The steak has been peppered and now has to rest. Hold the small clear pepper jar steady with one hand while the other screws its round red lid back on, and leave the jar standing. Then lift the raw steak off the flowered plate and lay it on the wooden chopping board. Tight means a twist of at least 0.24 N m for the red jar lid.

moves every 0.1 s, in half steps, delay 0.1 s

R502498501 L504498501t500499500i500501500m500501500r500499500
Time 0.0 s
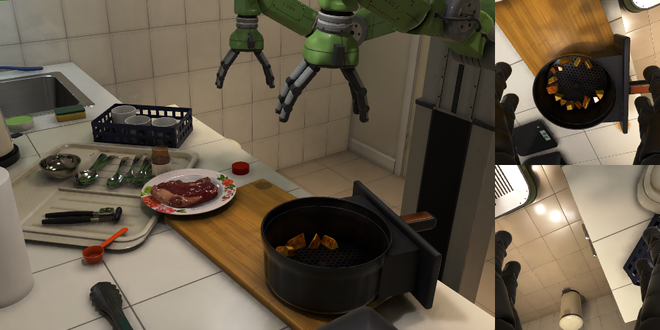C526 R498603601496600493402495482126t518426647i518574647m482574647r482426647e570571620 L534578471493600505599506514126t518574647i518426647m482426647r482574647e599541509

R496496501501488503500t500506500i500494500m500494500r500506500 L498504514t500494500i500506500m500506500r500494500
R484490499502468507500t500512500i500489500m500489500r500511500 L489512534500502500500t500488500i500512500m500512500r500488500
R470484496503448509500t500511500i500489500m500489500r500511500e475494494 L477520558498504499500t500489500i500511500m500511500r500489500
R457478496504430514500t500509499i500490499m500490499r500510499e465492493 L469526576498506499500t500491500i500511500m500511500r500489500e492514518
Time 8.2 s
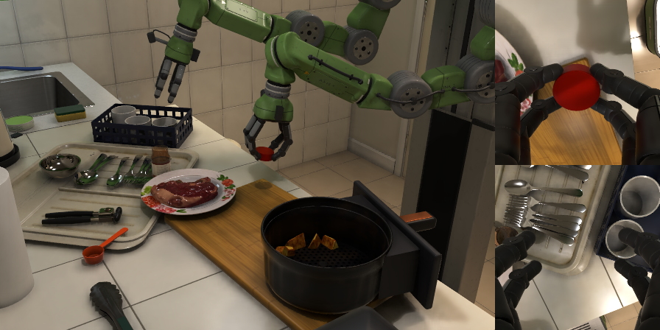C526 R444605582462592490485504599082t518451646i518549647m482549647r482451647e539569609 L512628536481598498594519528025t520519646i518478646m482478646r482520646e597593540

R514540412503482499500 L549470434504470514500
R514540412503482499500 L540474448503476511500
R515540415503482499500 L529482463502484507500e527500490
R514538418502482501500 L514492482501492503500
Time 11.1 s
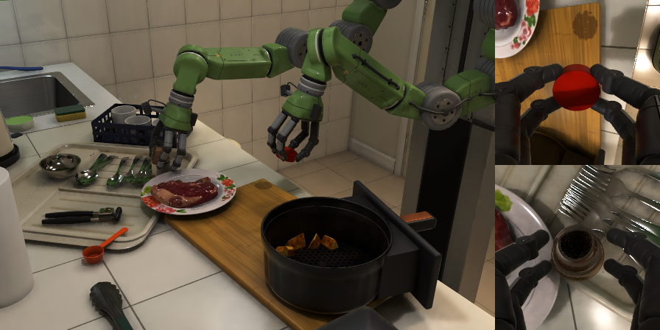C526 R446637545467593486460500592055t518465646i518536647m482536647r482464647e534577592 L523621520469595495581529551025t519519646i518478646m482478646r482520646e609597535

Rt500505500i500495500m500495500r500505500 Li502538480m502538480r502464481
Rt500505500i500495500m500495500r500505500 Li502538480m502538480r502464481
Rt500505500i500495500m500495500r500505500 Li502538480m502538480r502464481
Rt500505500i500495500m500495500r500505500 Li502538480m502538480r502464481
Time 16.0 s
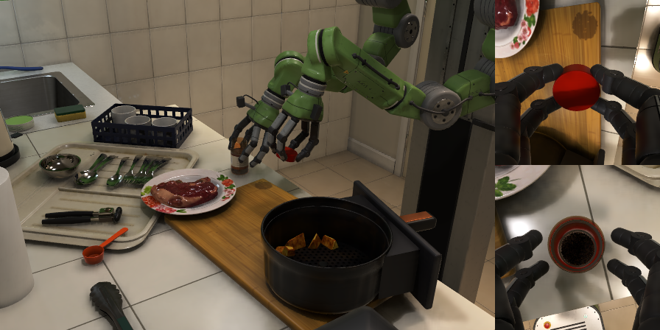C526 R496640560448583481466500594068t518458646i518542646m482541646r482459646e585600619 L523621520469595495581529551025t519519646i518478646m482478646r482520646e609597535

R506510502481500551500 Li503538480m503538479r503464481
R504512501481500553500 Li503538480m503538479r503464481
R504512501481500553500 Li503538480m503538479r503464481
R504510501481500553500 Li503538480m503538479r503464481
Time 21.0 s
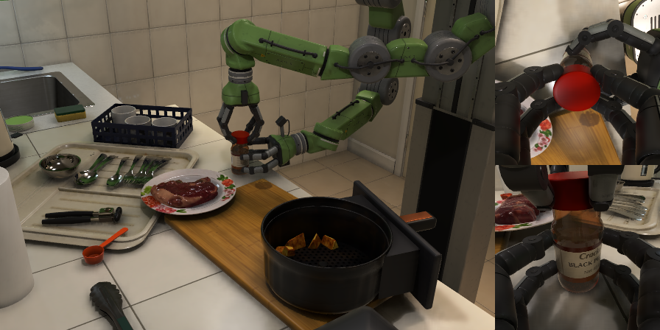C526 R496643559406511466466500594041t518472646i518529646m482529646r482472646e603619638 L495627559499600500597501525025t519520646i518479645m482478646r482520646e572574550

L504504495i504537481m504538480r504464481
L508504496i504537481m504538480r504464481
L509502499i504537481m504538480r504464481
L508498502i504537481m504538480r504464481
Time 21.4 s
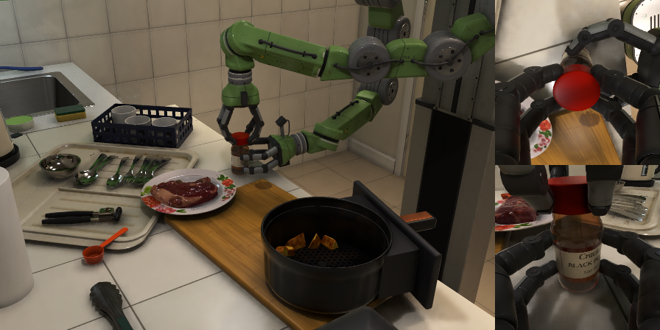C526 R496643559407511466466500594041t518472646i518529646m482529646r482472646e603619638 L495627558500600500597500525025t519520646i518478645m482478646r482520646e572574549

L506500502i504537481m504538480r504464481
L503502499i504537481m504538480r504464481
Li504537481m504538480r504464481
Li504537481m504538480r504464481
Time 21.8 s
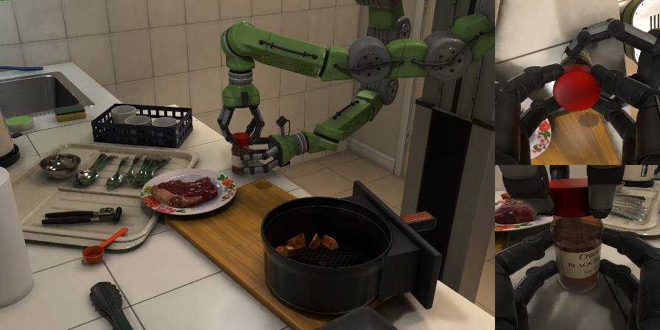C526 R496643559406510466466500594041t518472646i518529646m482529646r482472646e603619638 L495628559500600500597500525025t519520646i518478645m482478646r482520646e572575550

L503498499i504537481m504538480r504464481
Li504537481m504538480r504464481
Li504537481m504538480r504464481
L504504499500504500500i504537481m504538480r504464481
L504508499500508500500i504537481m504538480r504464481
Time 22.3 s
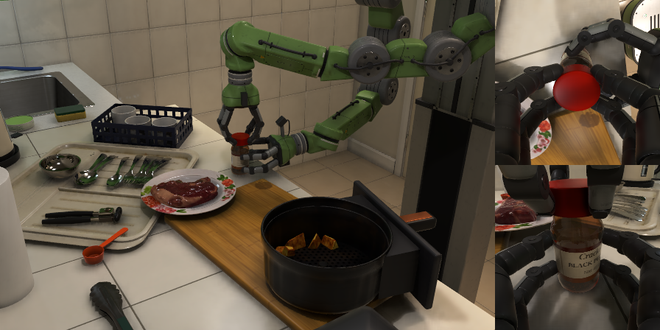C526 R496643559406510466466500594041t518472646i518529646m482529646r482472646e603619638 L495628559500600500597500524025t519520646i518478645m482478646r482520646e572574550

R503498499 L504508499500510500500i504537481m504538480r504464481
L504506499500508500500i504537481m504538480r504464481
L504506499500508500500i504537481m504538480r504464481
L504508499500514500500i504537481m504538480r504464481
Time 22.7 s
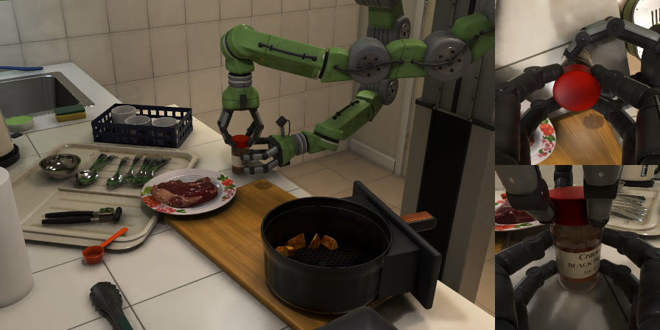C526 R496643559406510466466500594041t518472646i518529646m482529646r482472646e603619638 L495629559500600500598500518025t519520646i518478645m482478646r482520646e572575550

L504510499500546500500i504537481m504538480r504464481
L504512499500584500500i504537481m504538480r504464481
L504512499498604499500i504537481m504538480r504464481
L504514499498608499500i504537481m504538480r504464481
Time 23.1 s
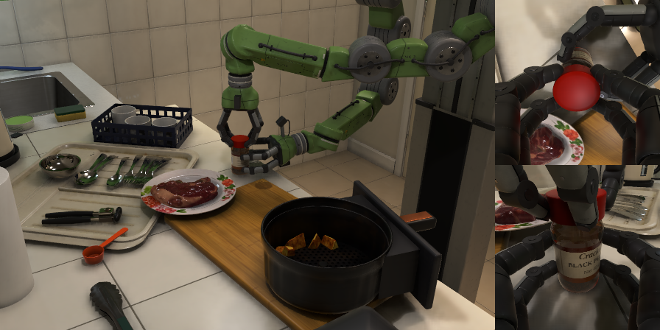C526 R496643559406511466466500594041t518472646i518529646m482529646r482472646e603619638 L495630559499600500597501475025t519520646i518478645m482478646r482520645e572574549

L504514499501608498500i504537481m504538480r504464481
L506514500501608498500i504537481m504538480r504464481
L506512500500610500500i504537481m504538480r504464481
L506512500500610500500i504537481m504538480r504464481
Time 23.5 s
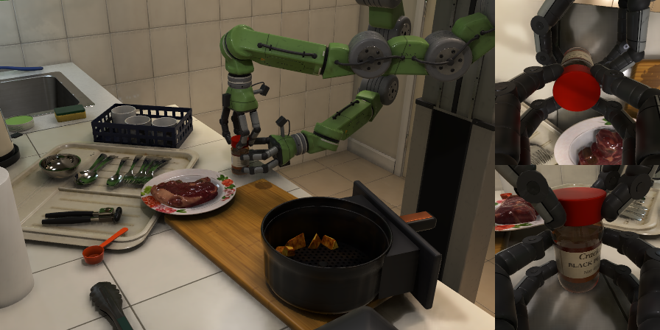C526 R496643559406511466466500594041t518472646i518529646m482529646r482472646e603619637 L495630559499600500550500413025t519520646i518479645m482478646r482520645e572571549

L506514500498608499500i504537481m504538480r504464481
L506514500498608499500i504537481m504538480r504464481
L506514500500610500500i504537481m504538480r504464481
L506514500501610498500i504537481m504538480r504464481
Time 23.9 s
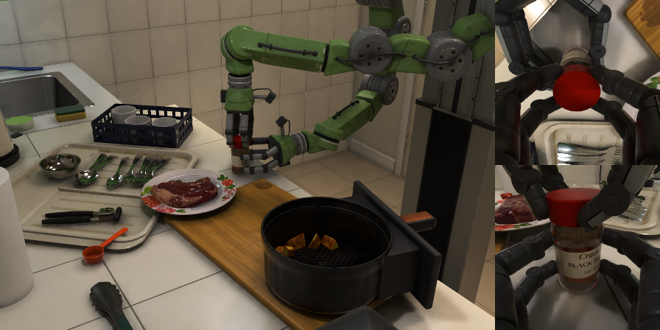C526 R496643559406511466466500594041t518472646i518529646m482529646r482472646e603619638 L495630559499600500472499404025t519520646i518479645m482478646r482520645e572568550

L506514500499608497500i504537481m504538480r504464481
L506514500500608500500i504537481m504538480r504464481
L508514501500608500500i504537481m504538480r504464481
L508514501499608497500i504537481m504538480r504464481
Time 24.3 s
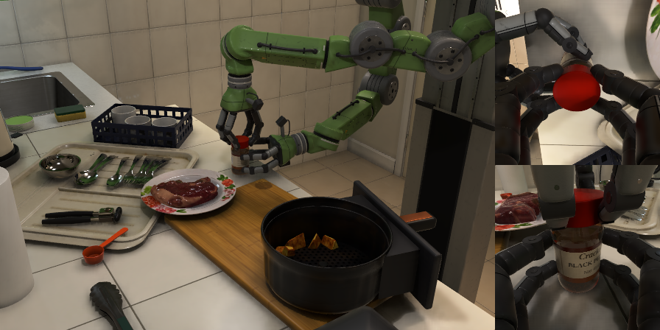C526 R496643559406511466466500594041t518472646i518529646m482529646r482472646e603619638 L495630559499600500411499453025t519520646i518479645m482478646r482520645e572565549

L506514500499610497500i504537481m504538480r504464481
L506514500501610498500i504537481m504538480r504464481
L509512499501608498500i504537481m504538480r504464481
L509514499500608500500i504537481m504538480r504464481
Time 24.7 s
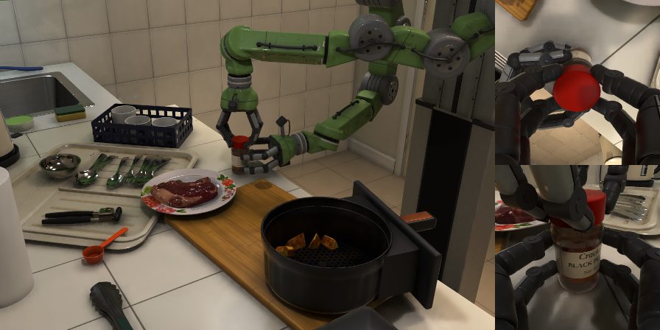C526 R496643559406511466466500594041t518472646i518529646m482529646r482472646e603619638 L495630559499600500405499532025t519520646i518479645m482478646r482520645e571561550

L507514498500608500500i504537481m504538480r504464481
L507514498499606497500i504537481m504538480r504464481
L507514498499586497500i504537481m504538480r504464481
L507514498500562500500i504537481m504538480r504464481
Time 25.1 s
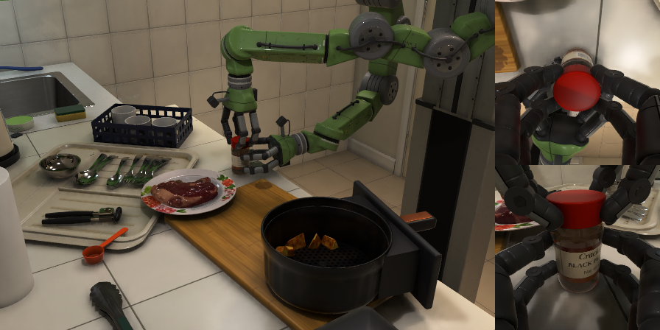C526 R496643559406511466466500594041t518472646i518529646m482529646r482472646e603619638 L495630559499600500454500589025t519520646i518479645m482479646r482520645e572560550

L507514498500552500500i504537481m504538480r504464481
L507514498501550498500i504537481m504537480r504464481
Ri500461484 L507516498499548497500i504537481m504537480r504464481
L507516498498548499500i504537481m504537480r504464481
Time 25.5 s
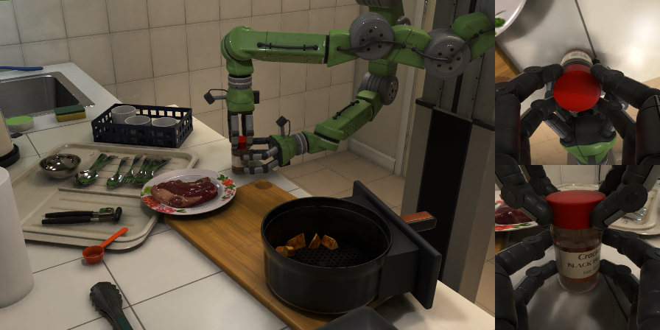C526 R496643559406511467467500594041t518472646i518529646m482529646r482472646e603619637 L495630559499600501489499599025t519519646i518478645m482479645r482520645e572560549

L507514498500540500500i504537481m504537481r504463481
R503498499500500500500i500463485m500464485r500540481 L503498499500498500500i504537481m504536481r504463480
Lt496474488i504538481m504535482r504463481
Li504538481m504536481r504463480
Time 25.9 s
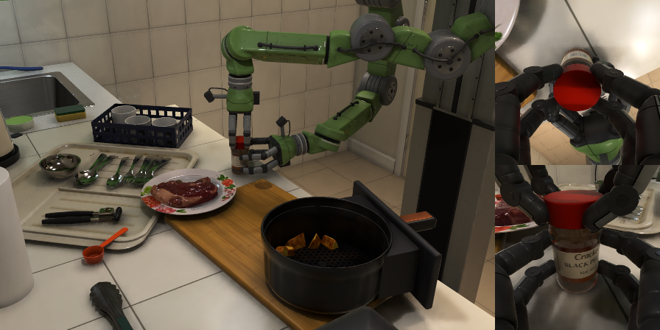C526 R495643559405511470470501595041t518470647i518527645m482527644r482470647e602620637 L495630559499600500499500600025t520519646i518478645m482479645r482520646e572561549

L504500501i505537481m504536481r505464481
Li505537481m505536481r505464480
Rt500527489i500467488m500468488r500538483 Lt498476489i503534484m503533484r503467483
Rt500513497i500484497m500485497r500518495 Lt499489496i502517494m502516494r502484494
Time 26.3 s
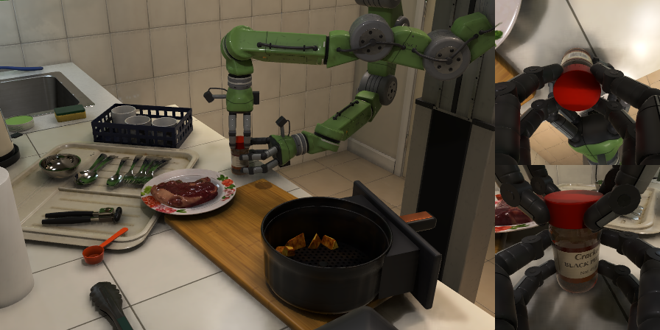C526 R496643559405511469469501595041t518470647i518527645m482527644r482470647e602620637 L495630559499600500499500600025t519519646i518478645m482479645r482520646e572561550

R503498499t500499500i500500501m500500501r500500501 L503498499t500501500i500500501m500500501r500500501
R503496499i500501500m500501500r500499500 Li500499500m500499500r500501500e498506499
Rt500499500r500499500 Lt499502500i500499500m500499500r500501500
Rt500499499i500501499m500501499r500499499e502498501 Li500499499m500499499r500501499e500514500
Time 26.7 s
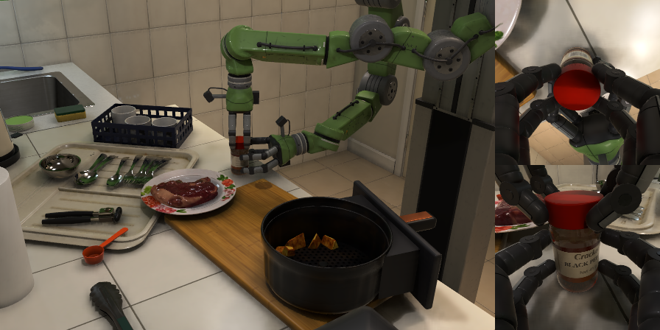C526 R496643559406511469468500595046t518468647i518530646m482530645r482468648e603620637 L495630559499600500500500600029t520521646i518476646m482477646r482522646e572562550

Rt500497500i500503500m500503500r500497500 Lt499503500i500497500m500497500r500503500
Rt500492500i500509501m500509501r500492499 L504488499t499511500i500490500m500489500r500511500e500508500
Rt500494500r500494499e500502500 L505472497t499519499i500482500m500481500r500516500e501508498
Ri500505501 L513456485499492502500t499518500i500483501m500482501r500517501e511512493
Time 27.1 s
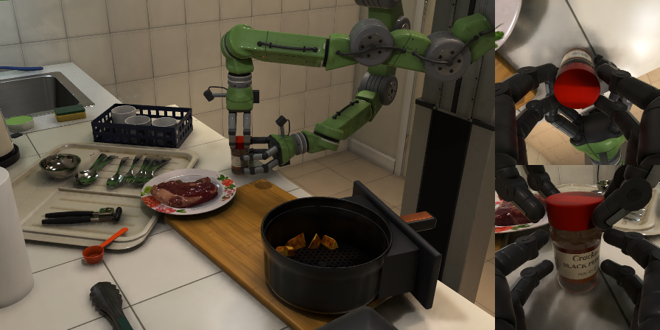C526 R496643559406511468468500595057t518462647i518536646m482535646r482463647e603620637 L495629559499600500500500600044t519530646i518469646m482470646r482529646e572564550

Rm500502501r500499500e500498500 L525448468499482502500t500510500i500491500m500490500e521520486
L547450442497468503500m500497500e540528475
L563456418494454504500e557526466
R503498499502500494500e499498497 L575462400496444507500e569520462
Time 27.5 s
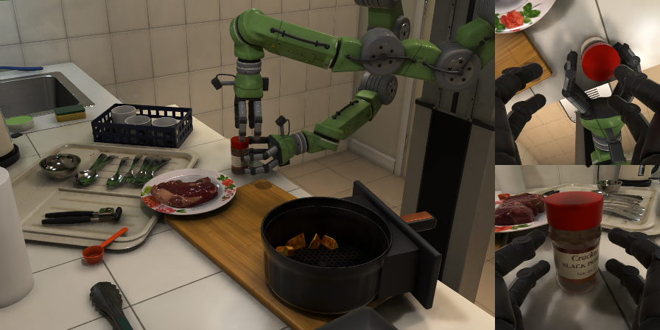C526 R495643559406511468468500595062t518461647i518539647m482539647r482461647e603619637 L501618550496600498483501598070t519543646i518457646m482457646r482543647e578569546

R503498499508500484500 L581468394496440507500
R502492501511500472500 L584470391496438507500
R502488501514500465500 L582468390496438507500
R500486500516500457500 L583468388497438509500
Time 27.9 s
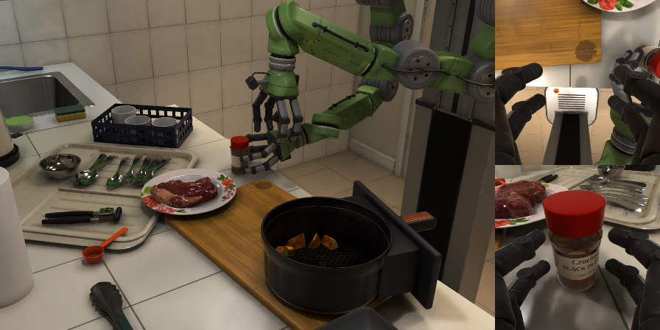C526 R495643560409526469468500595062t518461647i518539647m482539647r482461647e603616637 L518611527490599493442500582070t519543646i518457646m482457646r482543647e595574538

R499486497518500453500e489474484 L583468388497438509500e555522468
R501486496518498451500e485490480 L581470388499438510500e544528468
R499488496518498451500 L581470390501438511500e542520469
R497486495519498449500e470480469 L581468390500438513500e539512471
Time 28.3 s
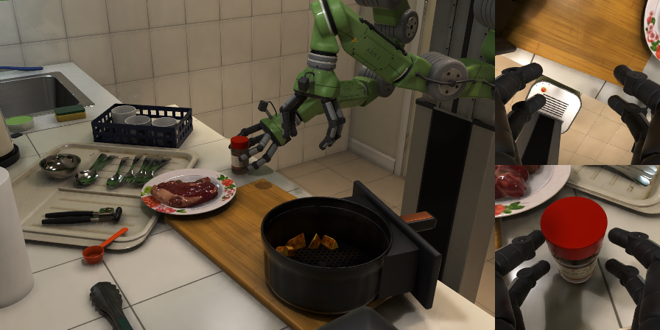C526 R496641559423558473467499594062t518461647i518539647m482539647r482461647e599611632 L535604503485598487412493548070t519543646i518457646m482457646r482543647e608579531

R497486497519500449500e472488470 L583468388499438515500e535512469
R498488499518500451500 L584470391501438515500
R494486498519500454500 L582468390503438516500
R496488499515498461500 L580470392503440516500
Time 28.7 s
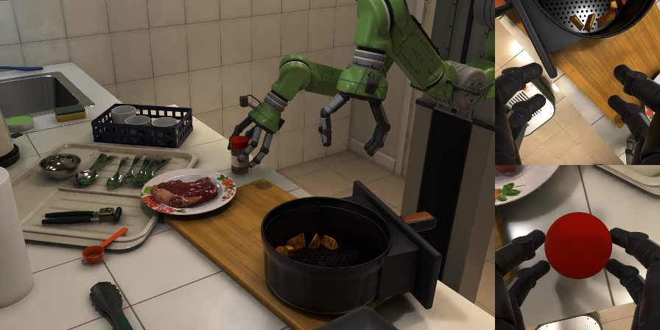C526 R496639559449584481465500594062t518461647i518539647m482539647r482461647e587606620 L552597479480596481402481504070t519543646i518457646m482457646r482543647e616583525

R498492499512500470500 L579470395503444516500
R499494502508500482500 L569474413502452513500
L553478433501462511500
L532486460499476508500
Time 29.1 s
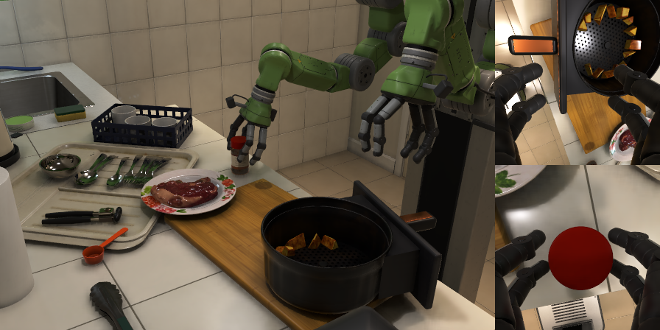C526 R496638558466593488464499593062t518461647i518539647m482539647r482461647e576599612 L567592458478594476410470467070t519543646i518457646m482457646r482543647e621583517

hold
L504498501
R501500503
hold
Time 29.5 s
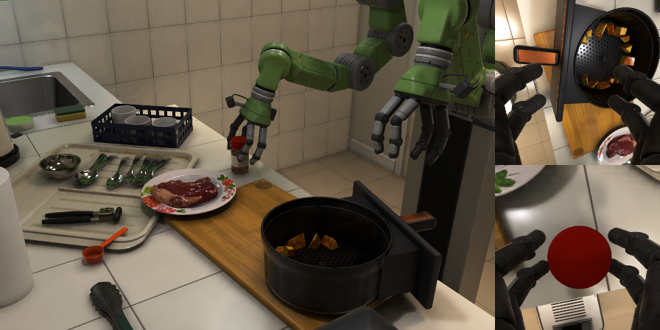C526 R496638559466593488465499593062t518461647i518539647m482539647r482461647e576599612 L569591455477594474414468461070t519543646i518457646m482457646r482543647e622583514

hold
hold
L501498503
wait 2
Rt500501500i500499500m500499500r500501500
R502500501t500505500i500495500m500495500r500505500
hold
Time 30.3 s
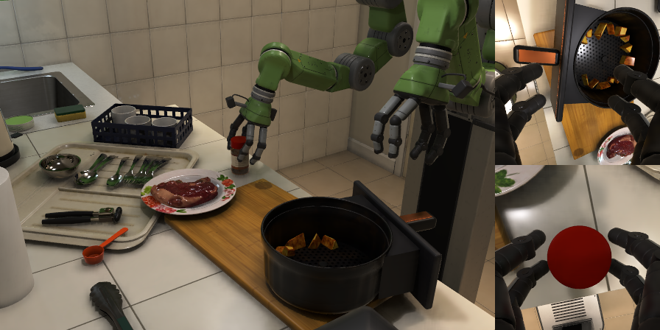C526 R496638559466593488465499594061t518461647i518538647m482538647r482461647e576599612 L569591455477594474414468461070t519543646i518457646m482457646r482543647e622583515

R501498503t500505500i500495500m500495500r500505500
Rt500505500i500495500m500495500r500505500
Rt500505500i500495500m500495500r500505500
Rt500505500i500495500m500495500r500505500
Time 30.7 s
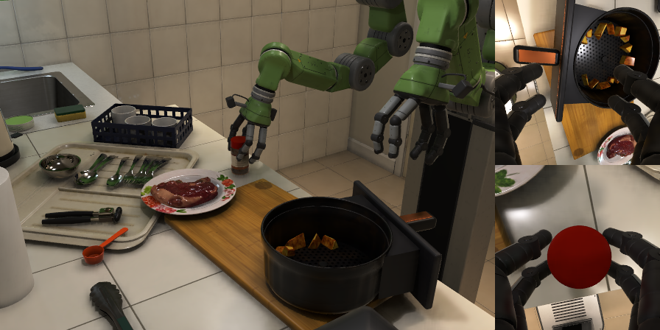C526 R496638559466593488465499594048t518468647i518532647m482532647r482467647e576599612 L569591455477594474414468461070t519543646i518457646m482457646r482543647e622583515

Rt500505500i500495500m500495500r500505500
Rt500505500i500495500m500494500r500505500
Rt500505500i500498500m500494500r500505500
Rt500499500i500501500m500494500r500505500
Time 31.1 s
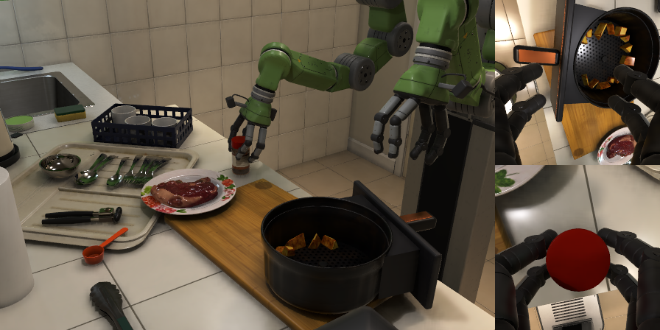C526 R496638559466593488465499594037t518474647i518527647m482526647r482473647e576599612 L569591455477594474414468461070t519543646i518457646m482457646r482543647e622583515

Ri500501500m500500499r500505500
R502496501t500502499i500498499m500497499r500502499
R502482501t500509498i500489497m500490497r500509497
R499466502t500514497i500482495m500482495r500516495
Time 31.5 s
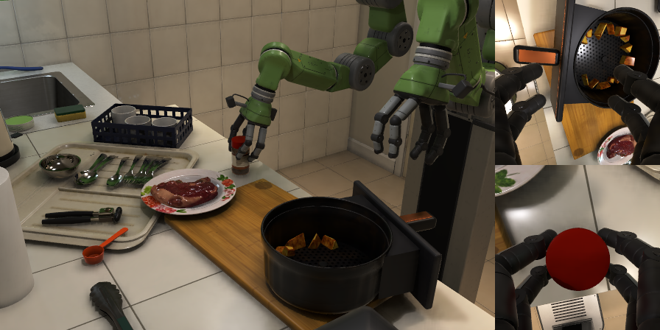C526 R496638559466593488465499594037t518474646i518527647m482525647r482476647e576599612 L569591455477594474414468461070t519543646i518457646m482457646r482543647e622583515

R494452500t500511497i500485496m500484495r500514496
R484444499
R461450496501498498500
R439462493
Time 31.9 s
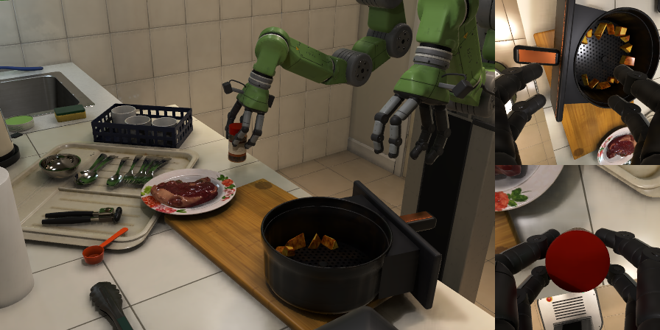C526 R493627558466593488464499593033t519476646i518525646m482523646r482478646e574595610 L569591455477594474414468461070t519543646i518457646m482457646r482543647e622583515

R416474487501496498500t500510497i500485496m500485495r500514496
R399484486501496498500t500512496i500483495m500483494r500516495
R393488486501496498500t500513495i500481494m500481493r500518493
R396492485500494500500t499514495i500480494m500480493r500519493
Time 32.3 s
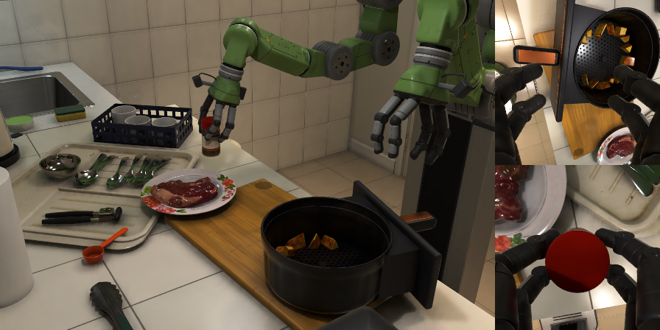C526 R474623555469594488462499593033t519476646i518525646m482523646r482478646e558588603 L569591455477594474414468461070t519543646i518457646m482457646r482543647e622583515

R404496485
R415502489497496501500
R438516490
R460532493499498502500
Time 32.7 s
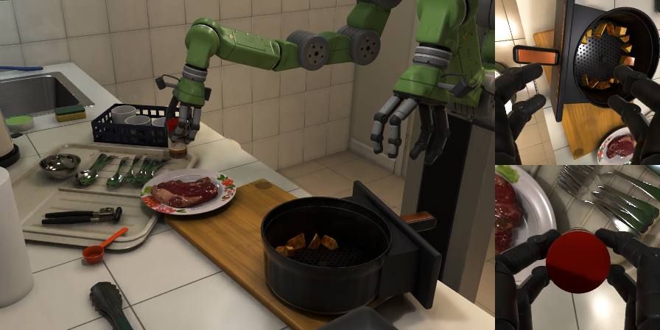C526 R455623552471595487459499591032t519477646i518525646m482523646r482478646e541579597 L569591455477594474414468461070t519543646i518457646m482457646r482543647e622583515

R482544496
R496548499
R504544499
R504534499t500511497i500484495m500482494r500515495
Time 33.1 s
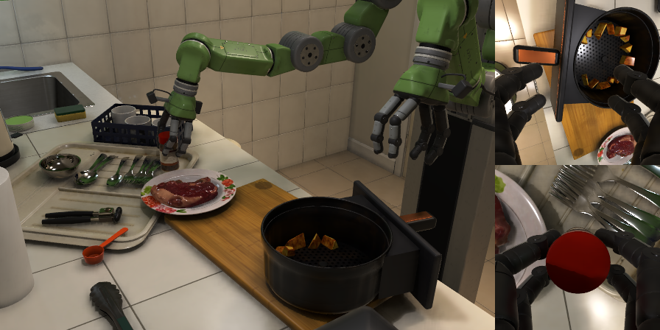C526 R450633551471595487458499591032t519477646i518525646m482523646r482478646e536580595 L569591455477594474414468461070t519543646i518457646m482457646r482543647e622583515

R504522499t500509497i500487496m500485495r500512496
R502514501
hold
hold
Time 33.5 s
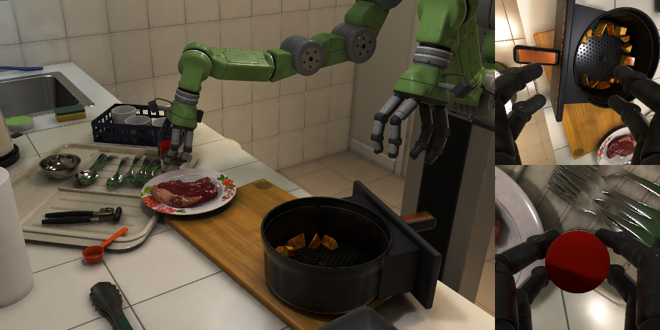C526 R450637551470595487458499591033t519476646i518525646m482523646r482477646e537582595 L569591455477594474414468461070t519543646i518457646m482457646r482543647e622583515

hold
Rt500505499i500493499m500493498r500507498
R501498503t500500501i500499500m500499500r500501500
Rt500499500i500501500m500501500r500499500
Rt500499500i500501500m500502500r500499500
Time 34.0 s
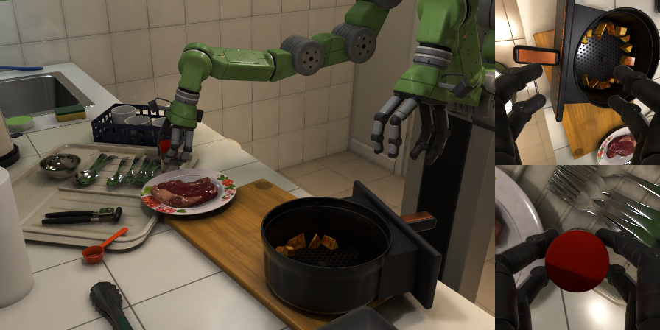C526 R450637551470595487458499591036t519474647i518526646m482524647r482476646e537583595 L569591455477594474414468461070t519543646i518457646m482457646r482543647e622583515

Rt500498499i500502500m500502500r500498500
R502496501t500498500i500503500m500503500r500498500
R502484501t500491500i500509500m500510500r500490500
R502466501t499487500i500514500m500514500r500485500
R503448503t499483500i500517500m500518500r500482500
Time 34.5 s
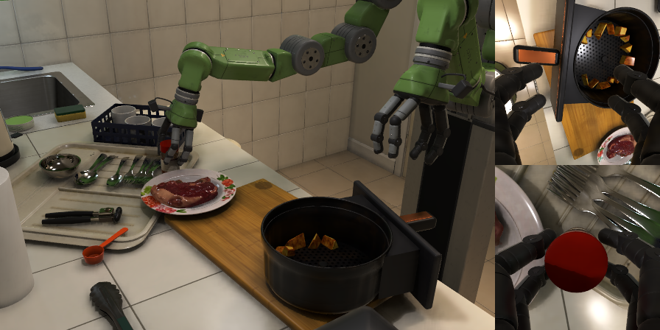C526 R450636551470595487458499591044t519470647i518530646m482528647r482472646e537582595 L569591455477594474414468461070t519543646i518457646m482457646r482543647e622583515

R504438501t499483500i500518500m500518500r500482500
R506438489500502500500t500483500i500518500m500518500r500482500
R511444474501504498500t500486500i500514500m500515500r500485500
R519460456501506498500r500490500
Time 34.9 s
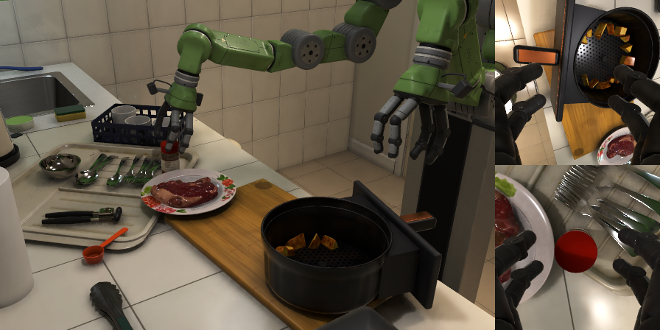C526 R450624550470594487459499591087t518448647i518552647m482550647r482450647e537577595 L569591455477594474414468461070t519543646i518457646m482457646r482543647e622583515

R526476435501508498500
R532492416501512498500
R535498406499514497500
R537504407499512497500
